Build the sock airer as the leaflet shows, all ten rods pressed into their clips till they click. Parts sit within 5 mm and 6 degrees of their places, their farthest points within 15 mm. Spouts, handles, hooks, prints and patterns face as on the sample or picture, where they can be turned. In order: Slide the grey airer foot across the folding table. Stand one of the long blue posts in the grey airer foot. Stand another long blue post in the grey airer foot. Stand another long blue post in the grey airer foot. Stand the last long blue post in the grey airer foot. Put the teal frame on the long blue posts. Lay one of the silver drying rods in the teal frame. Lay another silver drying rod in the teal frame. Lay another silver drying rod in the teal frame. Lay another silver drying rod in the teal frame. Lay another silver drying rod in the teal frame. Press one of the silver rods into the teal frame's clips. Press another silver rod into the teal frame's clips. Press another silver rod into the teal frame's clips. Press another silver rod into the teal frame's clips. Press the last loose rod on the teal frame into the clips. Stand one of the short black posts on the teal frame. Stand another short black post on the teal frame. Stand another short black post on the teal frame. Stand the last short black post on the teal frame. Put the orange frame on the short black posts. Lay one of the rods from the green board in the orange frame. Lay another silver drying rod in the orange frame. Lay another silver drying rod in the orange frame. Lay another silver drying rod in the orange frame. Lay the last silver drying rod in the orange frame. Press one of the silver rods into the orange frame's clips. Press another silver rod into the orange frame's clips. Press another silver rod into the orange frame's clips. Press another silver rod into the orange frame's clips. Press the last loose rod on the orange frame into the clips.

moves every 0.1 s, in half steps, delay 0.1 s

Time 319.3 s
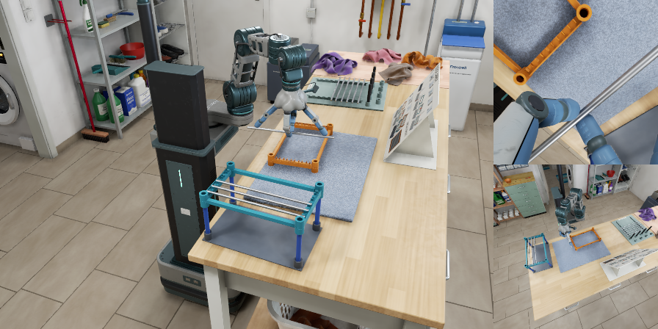C533 R531681570500600501466500406002t500493656i617500643m500514656r383500644e498624633

R474490425498516499500e482516430
R482500443498514499500
R492512458500512500500
R494510474
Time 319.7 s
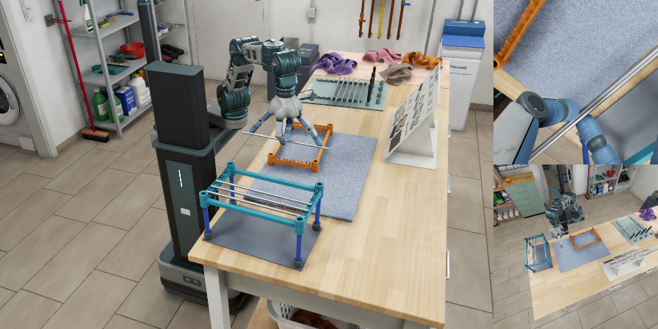C533 R527681557500600501457500410002t500493656i617500643m500514656r383500644e496627621

R495504488
R500500500498500499500
R501500503
hold
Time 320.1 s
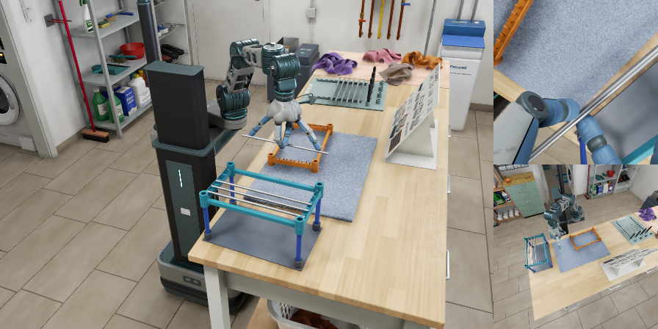C533 R526682556500600500456500410002t500493656i617500643m500514656r383500644e496628620

hold
B497500500
B488500501
B473500503
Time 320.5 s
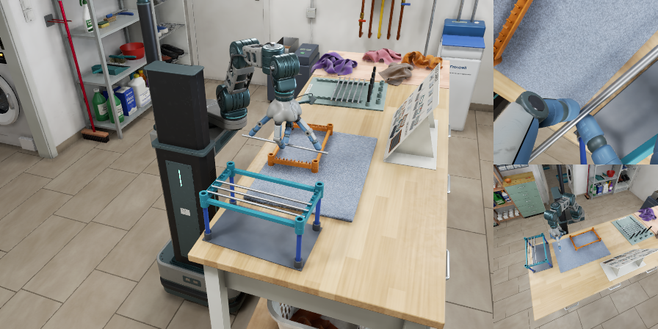C533 R526681555500600500456500410002t500493656i617500643m500514656r383500644e495628619

B458500506
Rm500477485r507500505 B449500508
B446499508
B448499507
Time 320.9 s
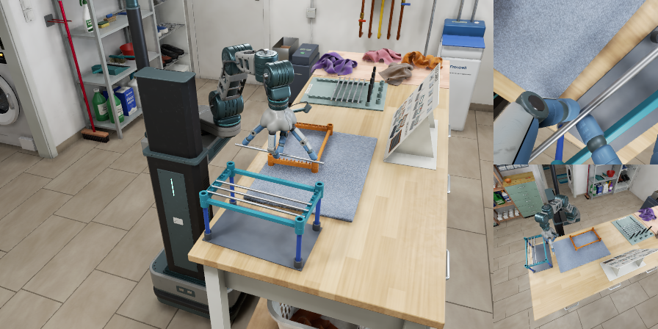C533 R519682536500600500457500410002t500492656i617500643m500514656r383500644e488628600

B455500505
B468500502
B484500502
hold
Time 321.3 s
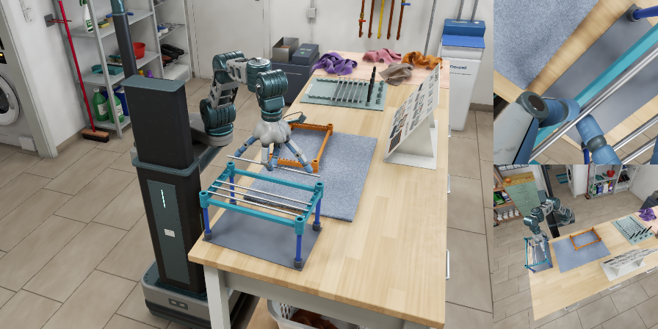C533 R515682523500600500458500409002t500492656i617500643m500514656r383500644e483628587

hold
hold
hold
hold
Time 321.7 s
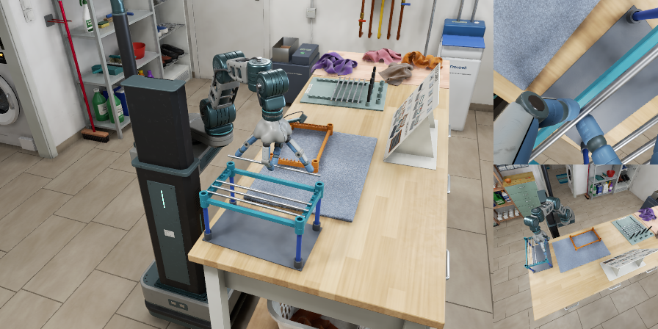C533 R516682524500600500458500409002t500492656i617500643m500514656r383500644e483628588

hold
R494500483
R486500460
R479504440
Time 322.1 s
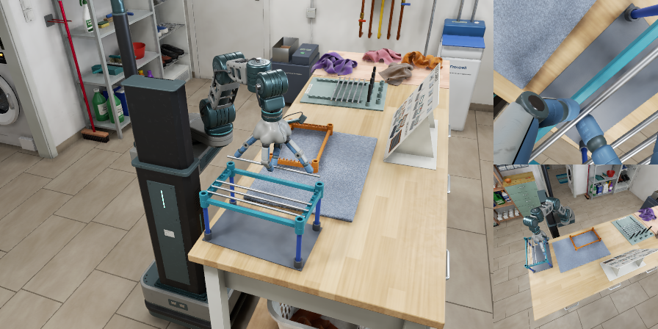C533 R514682520500600500458500409002t500492656i617500643m500514656r383500644e483629584

R477506432
R482512443
R487518463
R497512485
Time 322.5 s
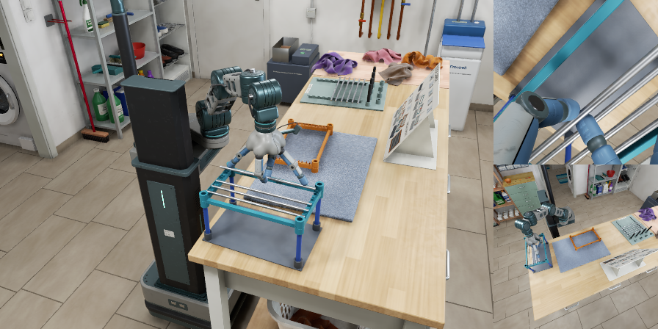C533 R510684509500600501458500409002t500492656i617500643m500514656r383500644e482637573

R500504496
hold
hold
hold
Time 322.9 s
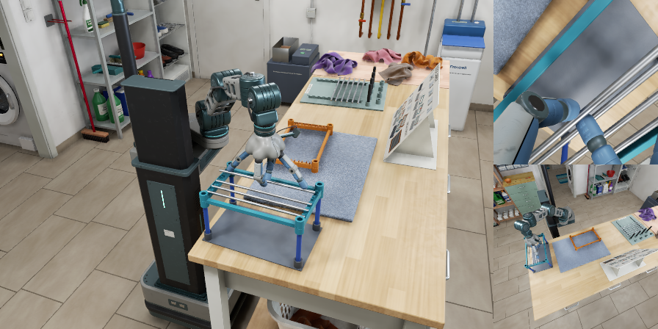C533 R510685508500600500458500409002t500492656i617500643m500514656r383500644e482637573

R502510504
R503518506
R503518506
R501512503
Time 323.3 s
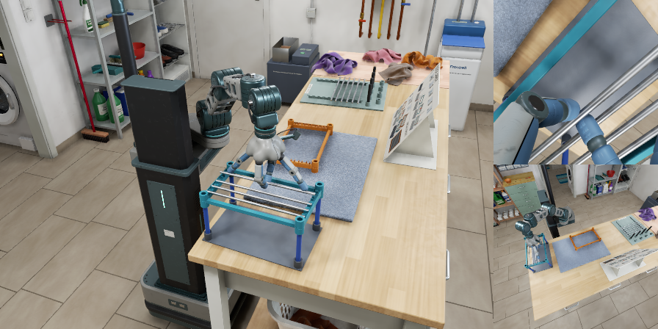C533 R511688509500600500458500409002t500492656i617500643m500514656r383500644e482636574

R498506499
R498502499
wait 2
R500504500t500505497i497500503m500488493r503500503
R500506500t500501500i501500500m500501500r499500500
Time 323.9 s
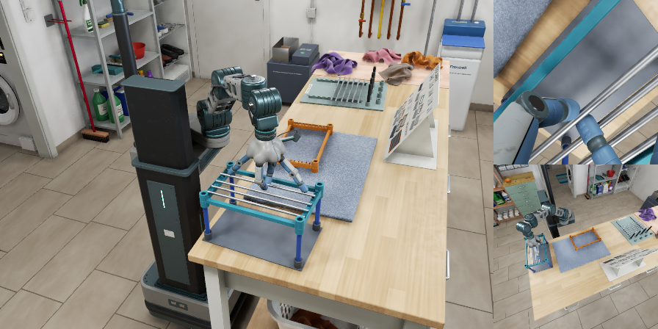C533 R511689509500600500458500409002t500492656i617500643m500514656r383500644e482636575

R502504501t500498500i499500500m500502500r501500500
Rt500496500i501500499m500504500r499500499
R502492501t500495499m500503499
R502484501t500494500i501500499r499500499
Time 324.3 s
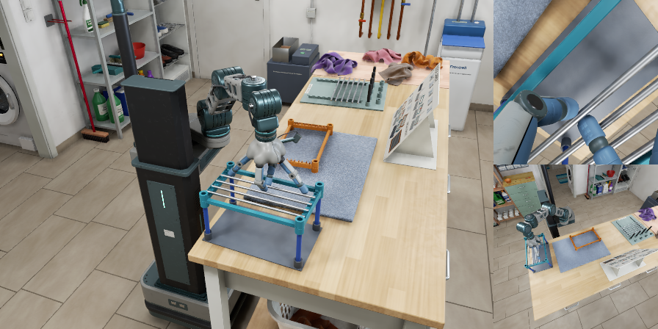C533 R511689509500600500458500409009t500489657i618500643m500517656r383500644e483636575

R500474500t500494501i503500498m500500501r497500497
R497470501t500495501i504500497m500500501r496500496
R497480501i504500497m500500501r495500496
hold
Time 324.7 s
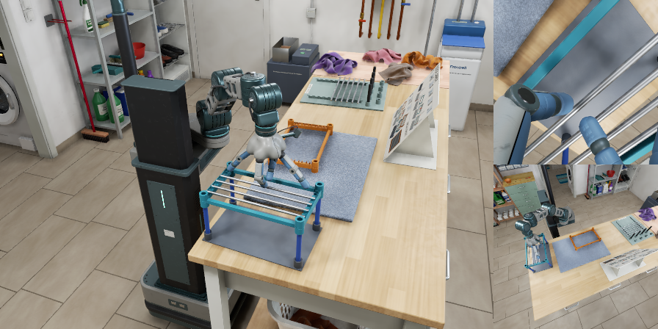C533 R511684509500600500458500409017t500482657i622500640m500519657r380500641e482637573

R502500501t500499500i502500498r498500498
Ri501500499r499500499
hold
R503496511500498500500t500501499m500498499
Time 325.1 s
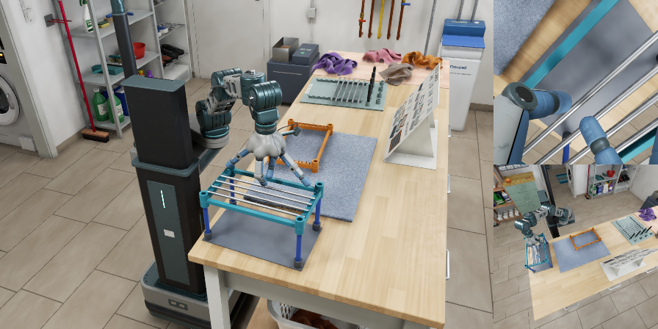C533 R511684509500600500458500409019t500481657i624500638m500519657r376500638e482637573

R508488530500494500500t500506497i498500502m500490496r503500503
R514476556500486500500t500502500i499500500m500497499r500500501
R519466580500482500500t500506497i497500503m500490495r504500504
R523460593500478500500t500498502i501500499m500503503r498500498
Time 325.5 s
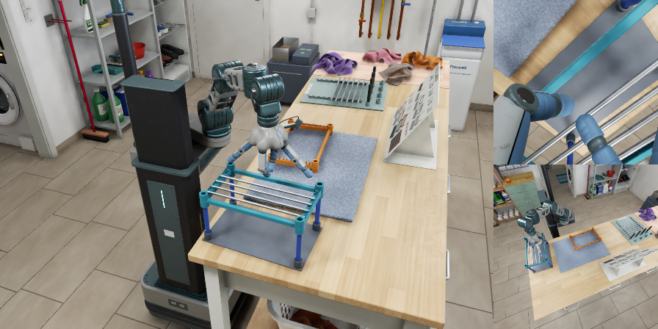C533 R514679520500600500466500406009t500485655i622500640m500513655r378500640e483630583

R525458602500478500500t500501499i499500500m500497499r499500499
R526458604502476501500t500495502i502500498m500506503r497500498
R526460604502476501500t500498502m500504502e488468574
R524466603502476501500e484474572
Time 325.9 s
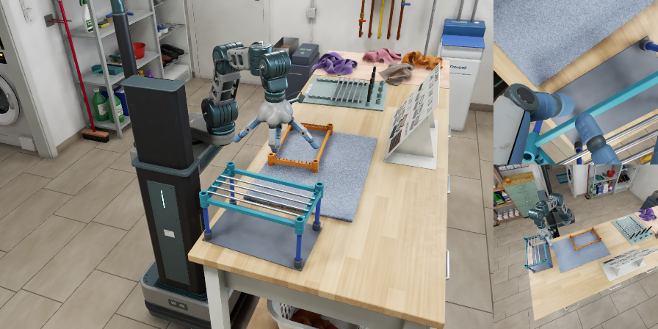C533 R520671541500600500483500401013t500483657i623500639m500515656r376500638e482622601

R523472605502478501500
R527480610502478501500
R529488611500476500500
R527496610500476500500
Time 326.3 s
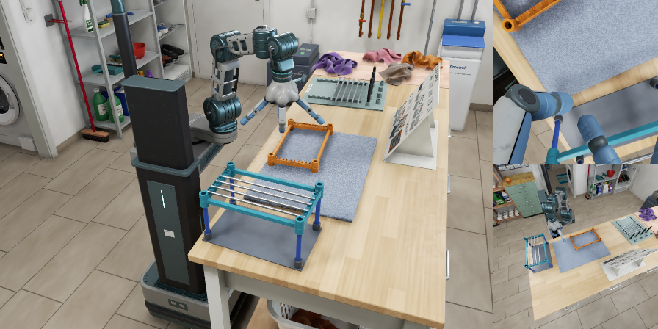C533 R526667564500600499500499400015t500483658i624500638m500516657r376500638e480618617

R527504610502476501500
R528512608502476501500
R528520608502476501500
R526526607500478500500
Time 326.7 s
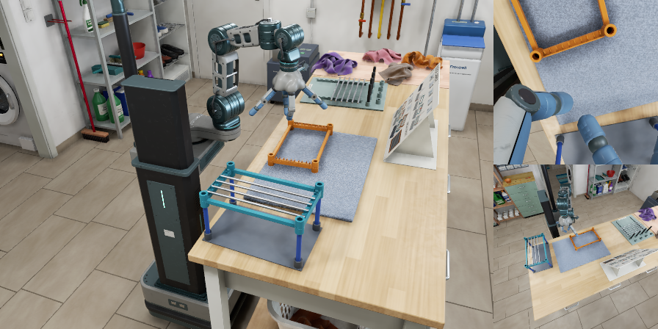C533 R533669587500600500517500402015t500483658i624500638m500516657r376500638e477617631

R525530606500478500500e481500542
R526532604500476500500
R526532604500476500500
R526532607500476500500
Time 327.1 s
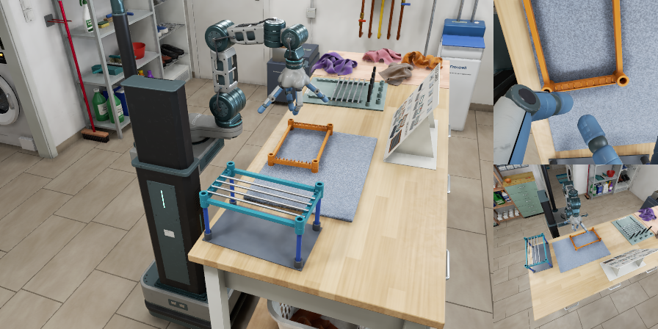C533 R539676609500600500534499406015t500483658i624500638m500516657r376500638e474617640

R526532607502476501500
R526534604502476501500
R527536603500476500500
R526534604501476498500
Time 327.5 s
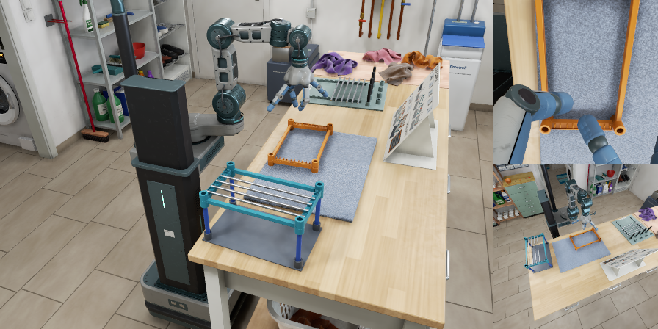C533 R545683631500600499550500413015t500483658i624500638m500516657r376500638e475617647

R526532604501476498500
R526534604500476500500
R526534604500476500500e528500523
R526534604503478499500
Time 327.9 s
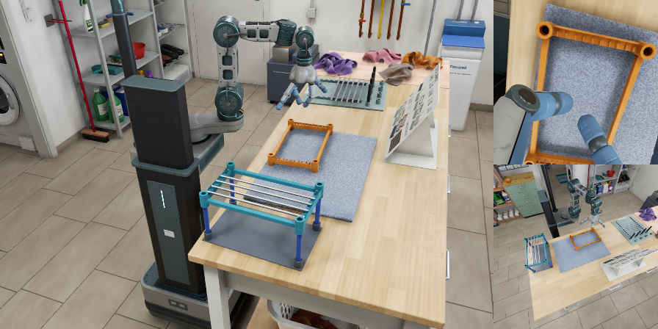C533 R551691653499600499564500423015t500483658i624500638m500516657r376500638e480617653

R526534604503476499500
R526534604501476498500
R527534605501476498500
R526534604501476498500
